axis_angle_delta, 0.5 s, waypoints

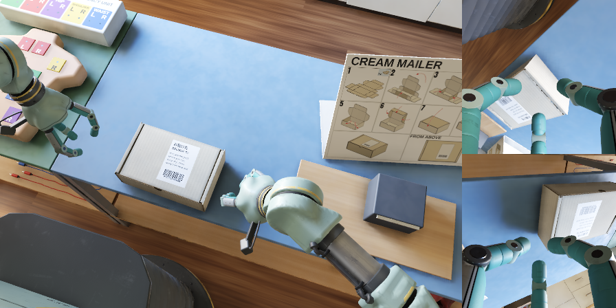R 392 -238 179, 24 40 -88, 45 76 47, 24, tips 0 -20 146, 17 10 146, -17 10 146. L 412 152 181, -8 -33 -94, 21 91 -34, 46, tips 0 31 147, 27 -16 147, -27 -16 146. Base. Camera 166 -278 921, 39 11 -92, 29 -96 1

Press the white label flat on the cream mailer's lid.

done
